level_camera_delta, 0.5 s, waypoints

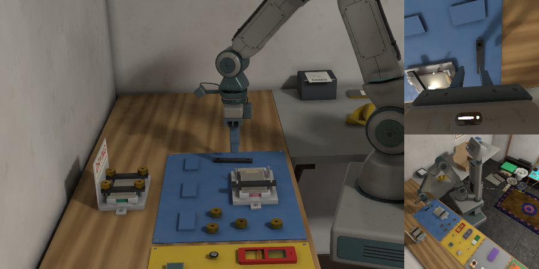R 57 619 1427, 0 100 -1, 11 1 99, 34. Camera 1484, -2 38 92, 100 5 0

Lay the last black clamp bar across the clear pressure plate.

R494515524502502500500
